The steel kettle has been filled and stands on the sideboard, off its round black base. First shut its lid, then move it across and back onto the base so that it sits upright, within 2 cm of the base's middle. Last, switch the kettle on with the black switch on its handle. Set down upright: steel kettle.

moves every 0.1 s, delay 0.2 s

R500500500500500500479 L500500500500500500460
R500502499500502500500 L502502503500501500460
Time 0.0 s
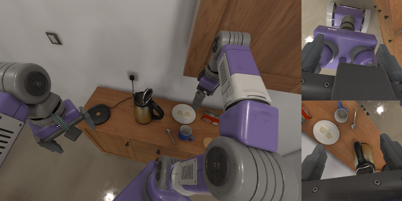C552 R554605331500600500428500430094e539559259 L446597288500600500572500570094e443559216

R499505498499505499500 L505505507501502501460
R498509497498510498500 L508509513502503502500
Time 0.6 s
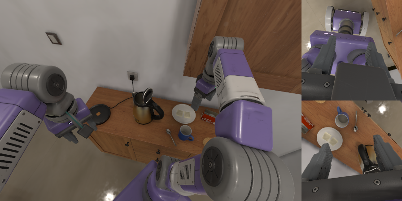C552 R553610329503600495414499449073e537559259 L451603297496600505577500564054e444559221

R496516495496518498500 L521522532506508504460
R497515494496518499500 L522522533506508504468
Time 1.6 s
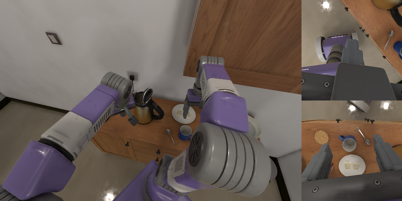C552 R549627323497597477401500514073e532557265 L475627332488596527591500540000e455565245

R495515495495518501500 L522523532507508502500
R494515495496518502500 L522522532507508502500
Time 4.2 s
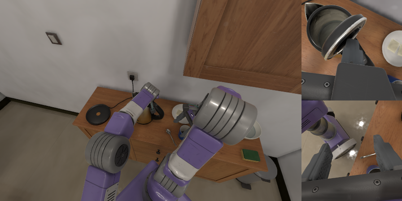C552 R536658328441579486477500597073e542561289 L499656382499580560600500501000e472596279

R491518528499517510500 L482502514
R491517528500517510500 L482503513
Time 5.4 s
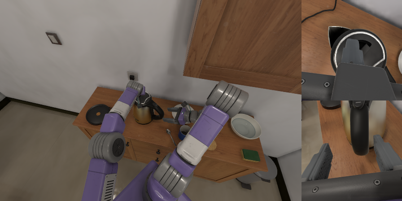C552 R522681365419539544548500588073e563585317 L481667395499580560600500501000e465614287

R471507523506508510500 L499512500
R473506520505505508500 L500511500
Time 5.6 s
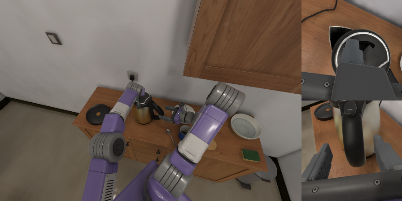C552 R516682371420530552554500584073e565590321 L481669396499580560600500502000e465614288

R477504517504503505500 L500511500
R482503514503502503500 L500513500
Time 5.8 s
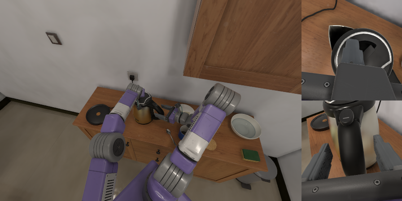C552 R511684375420524555557500582073e565596325 L480670396499579561600500502000e465615288

R487503510502501502500 L500514500
R491503507 L500515500
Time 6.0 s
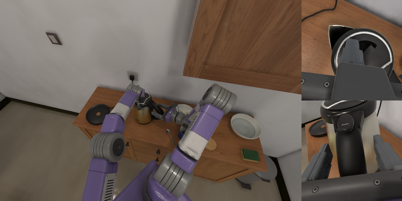C552 R508684377420522556557500582073e565599328 L480670396499579561600500502000e465615288

R495501504 L500515499
hold
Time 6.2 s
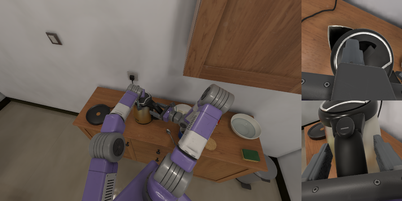C552 R505684379420521556558500582073e565600329 L481671397499579562600500501000e465615288

hold
hold
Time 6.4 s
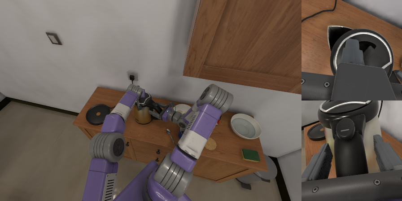C552 R505684379420521556558500582073e564600329 L481671397499578562600500501000e465615288

hold
R500501502
R500502503
hold
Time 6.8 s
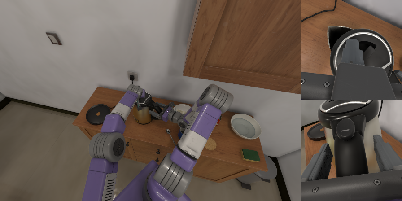C552 R505684379420521556558500582073e564600330 L481671397499578562600500501000e465615288

hold
hold
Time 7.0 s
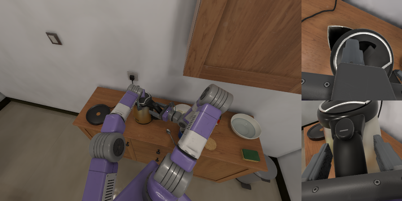C552 R505685379420521556558500582073e564600330 L481671397499578562600500501000e465615288

R499501501500499501460 L496505496
R499502501500499501460 L493495493
R499501501500500500460 L488480490
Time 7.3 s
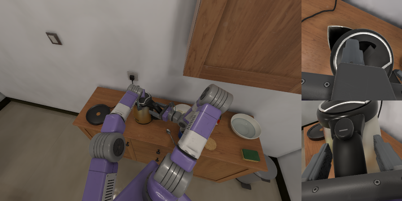C552 R505685379420521556557500582073e565601330 L480670396499579561600500501000e464614288

R499501500500500500460 L483465486499499500500
R499500500500500500460 L477463480499497500500
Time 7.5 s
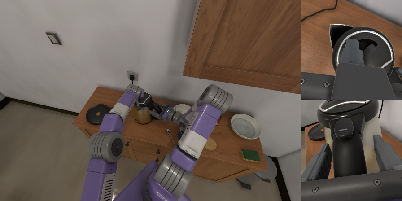C552 R505685379419520556557500582061e564601329 L479669394499580560600500501000e462609286

R499500500500500500460 L472471474498495500500
R500500501 L466482470496493499500
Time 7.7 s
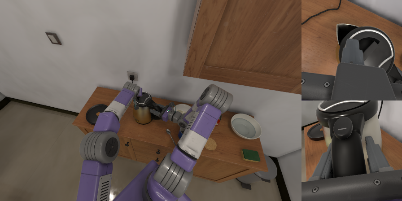C552 R505685378419521556557500582037e565601329 L475660391498580560600500502000e459601282

L462489467495492499500
R500497501 L460492465495491500500e478472475
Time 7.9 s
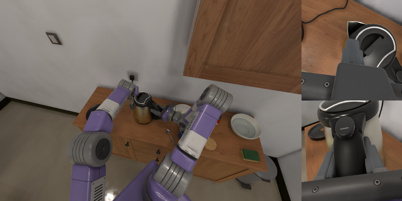C552 R505685378419521556557500582037e565601329 L467655383495581558600500508000e454593277

R500493501501500501500 L461492464496491500500
R500485501502501502500 L461493464496491499500
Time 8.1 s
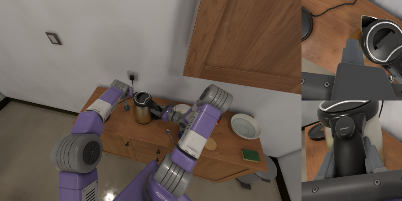C552 R505685378419521555557500582037e565601329 L458653375492583555599500515000e450586272

R499476499503501503500 L460493463495491499500
R498468499504500505500 L460492462495491499500
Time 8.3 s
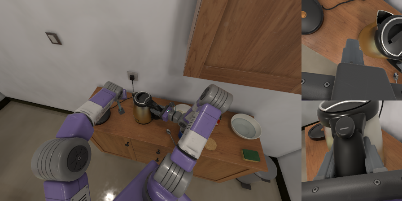C552 R505684378420522556557500582037e564599328 L450651367489585552598500521000e446581265

R497466499 L460492462496490499500
R500470500 L460492463496490499500
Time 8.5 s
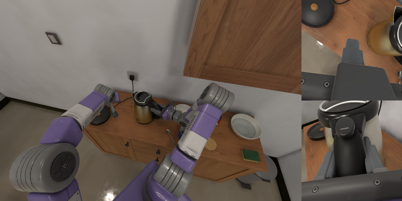C552 R505680378420523556558500582037e562593325 L443650362487586549597500526000e442577260

R501478500 L461492464496491499500
R500486500 L460492464496491498500
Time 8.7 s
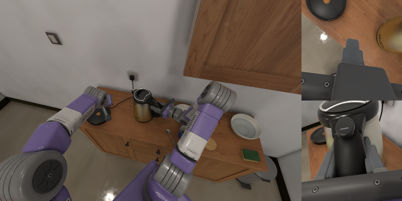C552 R505672378420521556557501582037e561589323 L433648352484588545594500535000e439574254

L461493463496491498500
L462493465496491498500
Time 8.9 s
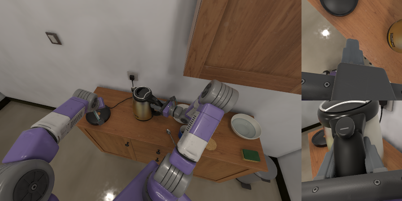C552 R505670378420521556557500582037e560587321 L427647346482589542592500539000e436571249

R500496499504500505500 L465493467496492499500
R500496499504500506500 L471494473497493499500
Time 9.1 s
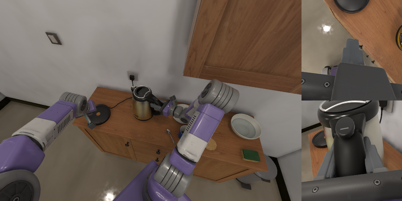C552 R505670378420521556557500582037e560587321 L418645339481590538589500545000e434569244

R500496499504500506500 L480496480498495499500
L490498490
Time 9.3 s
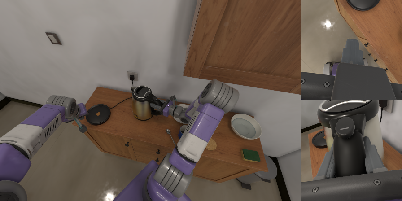C552 R505670378420519556557500582037e561588322 L410644331479592534586500551000e432568240

hold
R500495499503500505500
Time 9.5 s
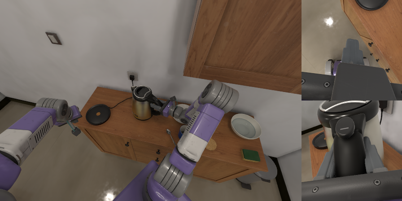C552 R505670378419518556557500582037e561589322 L407643329479592533585500553000e431568238

L500499499
hold
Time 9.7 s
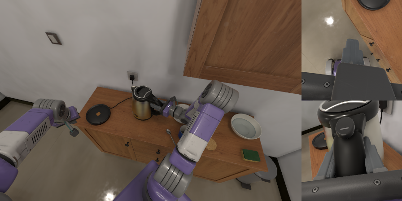C552 R505670378419518556557500582037e561589322 L407643329479592533585500553000e431568238

R499495499
R499495499504500504500 L500500499
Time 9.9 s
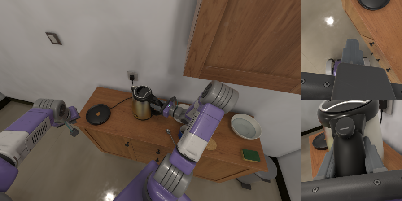C552 R505670378419517556557501582037e561589322 L407643329479592533585500553000e431568238

hold
L500500498
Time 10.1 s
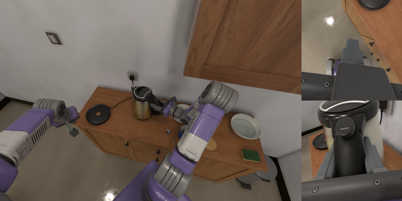C552 R505670378419517557557500582037e561589322 L407643329479592533585500553000e431568238

hold
hold
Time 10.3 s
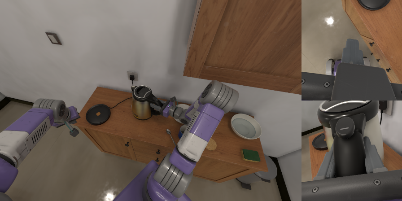C552 R505670378419517557557500582037e561589322 L407643329479592533585500553000e431568238

hold
R492495500
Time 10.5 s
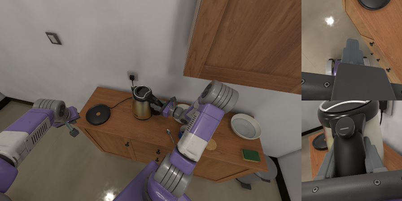C552 R505670378419517557557500582037e561589322 L407643328479592533585500553000e431568238

R484495500503499504500
R474494500
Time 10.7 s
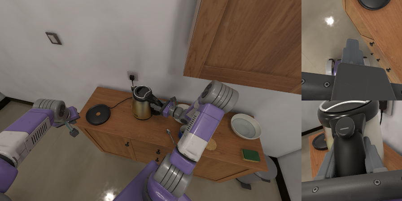C552 R504670379420517557558500582037e561589323 L407643328479592533585500553000e431568238

R467495500
R458494501502498504500
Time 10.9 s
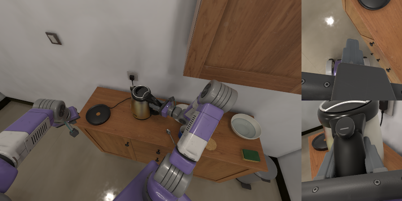C552 R501670379419517556557500582037e560590324 L407643328479592533585500553000e431568238

R453495501
R449494501503497505500e487507514
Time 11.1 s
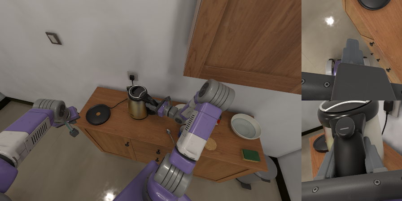C552 R491670379419518556557500582037e557590326 L407643328479592533585500553000e431568238

R449495500503498504500e485508516
R448495500502497504500e483508517
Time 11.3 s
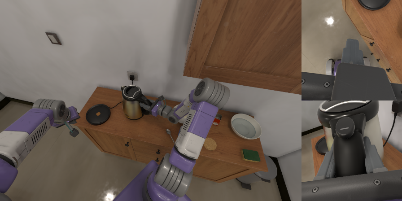C552 R480670380418518555556500583037e553591329 L407643328479592533585500553000e431568238

R448494501e481509518
R448495502503498505500e480512518
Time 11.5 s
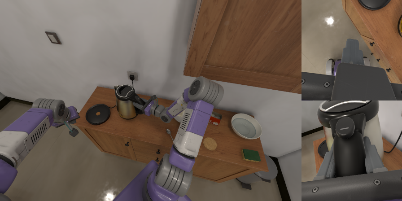C552 R472670380418519555555500583037e549592332 L407643328479592533585500553000e431568238

R448494502503498504500e478511517
R448494501e476511516
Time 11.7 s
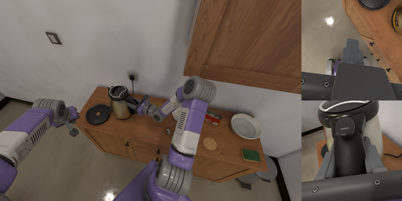C552 R459670380417519553554500584037e543595336 L407643328479592533585500553000e431568238

R448494501503497505500e474512515
R448494502503497505500e473513513
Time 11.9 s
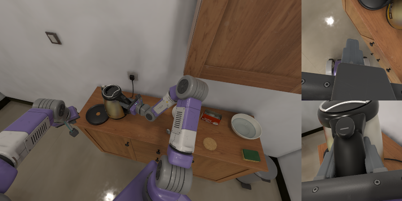C552 R450670381417519553554500584037e537597338 L407643328479592533585500553000e431568238

R449494502e473513511
R453495502503499504500e473515510
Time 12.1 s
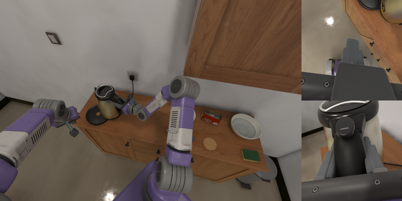C552 R437670381416519551551500586037e531599341 L407643328479592533585500553000e431568238

R458497501e475516509
R466499501503498504500e480514507
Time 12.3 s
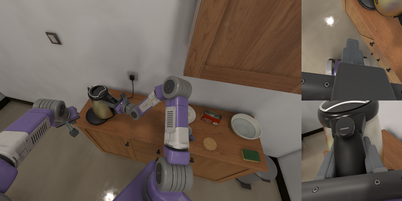C552 R429670381416519551552500586037e524602343 L407643328479592533585500553000e431568238

R475500501e485512505
R485500502e492510504
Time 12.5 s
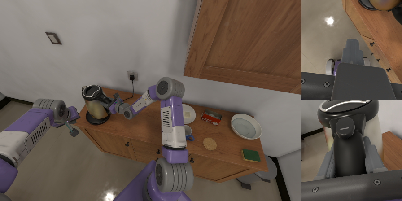C552 R420671382415520550551500586037e518605344 L407643328479592533585500553000e431568238

R492500501e498509504
Re501506503
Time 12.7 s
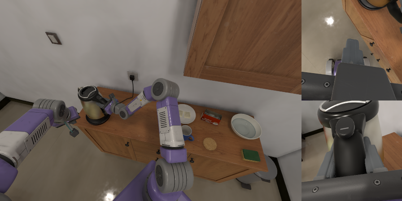C552 R415673382415520549550500587037e516606344 L407643328479592533585500553000e431568238

Re503503502
Re504502501
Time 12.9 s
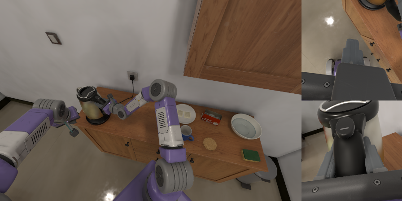C552 R414674382415520549550500587037e515607345 L407643328479592533585500553000e431568238

Re504503502
R500495500e504503502
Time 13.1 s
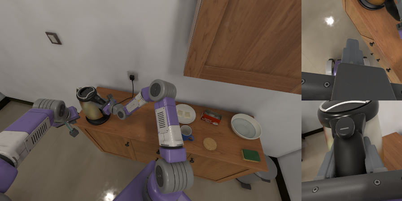C552 R414674382415520549550500587037e515607345 L407643328479592533585500553000e431568238

R500495500502500505500e504503502
Re503503502
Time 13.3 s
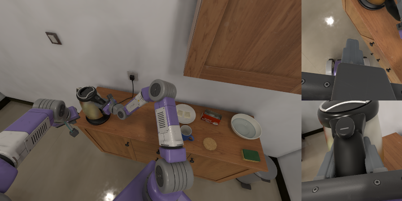C552 R414674382415520549550500587037e515607345 L407643328479592533585500553000e431568238

Re503503501
R500498499e503504502
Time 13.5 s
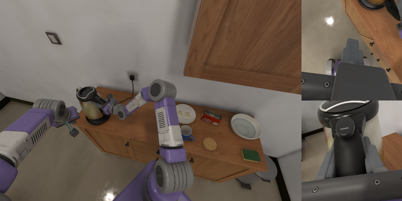C552 R414674382415519548549501587037e515607345 L407643328479592533585500553000e431568238

R500501499e503509504
R500506499e502512505
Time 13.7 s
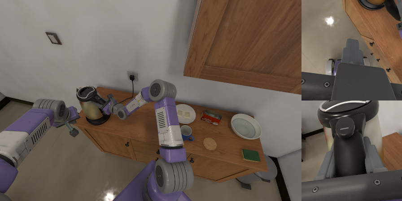C552 R414674382415520549550500587037e515608345 L407643328479592533585500553000e431568238

R500509500e501515506
R500510499e500514505
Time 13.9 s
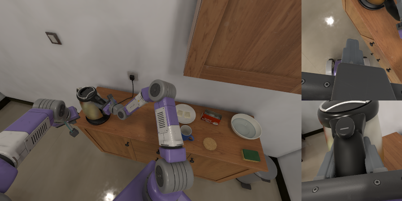C552 R414675382415519548549500587037e515610346 L407643328479592533585500553000e431568238

R500508499e501514505
R500505499e502511504
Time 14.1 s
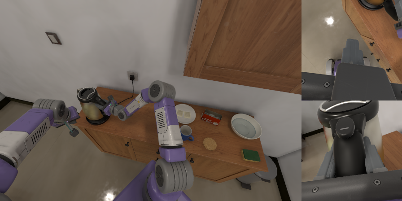C552 R414680382415520549550500587037e514612346 L407643328479592533585500553000e431568238

R501503499e501509503
R501504499e502506502
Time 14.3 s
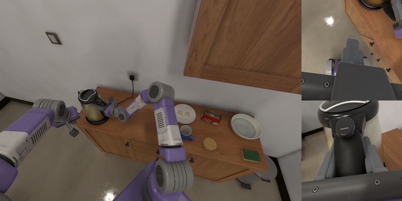C552 R414681382415518549550500587037e513614347 L407643328479592533585500553000e431568238

Re503506502
Re503506502
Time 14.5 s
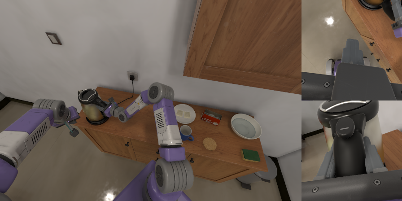C552 R414681382415517549550500587037e513615348 L407643329479592533585500553000e431568238

Re503505502
Re502505502
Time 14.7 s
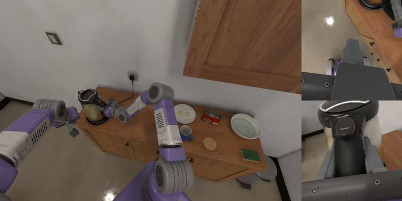C552 R414681382415517549550500587037e513615348 L407643329479592533585500553000e431568238

Re502505502
Re502505502
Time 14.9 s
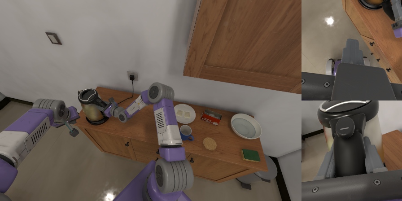C552 R414681382415517549550500587037e513615348 L407643329479592533585500553000e431568238

R500498500502500504500
hold
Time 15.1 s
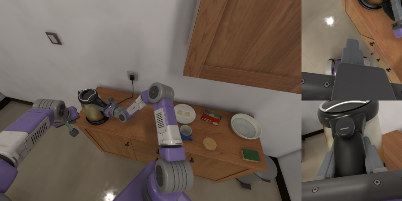C552 R414681382415517549550500587037e513615348 L407643329479592533585500553000e431568238

hold
hold
